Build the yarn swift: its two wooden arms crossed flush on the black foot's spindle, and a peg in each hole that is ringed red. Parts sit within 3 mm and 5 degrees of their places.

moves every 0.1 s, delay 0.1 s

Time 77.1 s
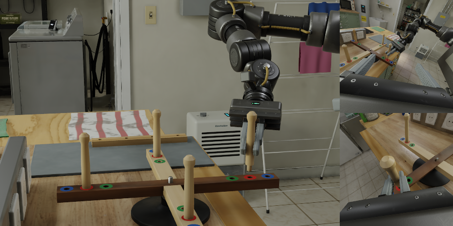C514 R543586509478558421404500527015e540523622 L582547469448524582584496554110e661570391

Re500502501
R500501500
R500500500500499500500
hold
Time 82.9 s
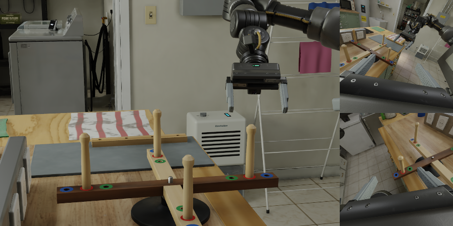C514 R550567533495558418400500506110e554514651 L582547469448524582584496554110e661570391

hold
hold
hold
hold
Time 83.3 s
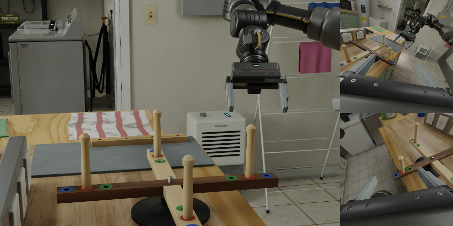C514 R550567533495558418400500506110e554514651 L582547469448524582584496554110e661570391

hold
hold
hold
hold
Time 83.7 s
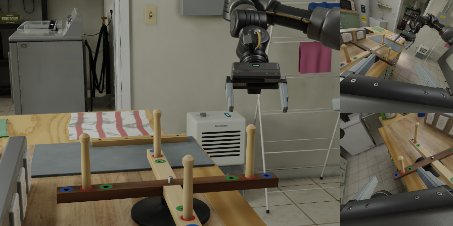C514 R550567533495558418400500506110e554514651 L582547469448524582584496554110e661570391

done
